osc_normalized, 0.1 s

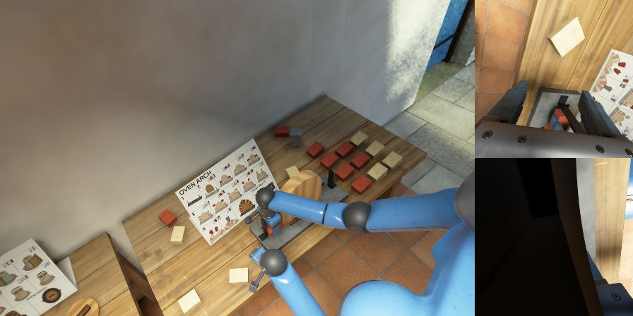R 592 76 76, 0 -1 -100, -100 0 0, 55. L 467 216 150, 42 0 -91, 89 17 42, 78. Base. Camera 84 378 1194, 61 -27 -74, -56 -81 -16

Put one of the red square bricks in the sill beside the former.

[-0.001, 0.002, -0.037, 0.000, 0.000, 0.000, 0.11, 0.000, 0.000, 0.000, 0.000, 0.000, 0.000, -0.67, 0.000, 0.000, 0.000]
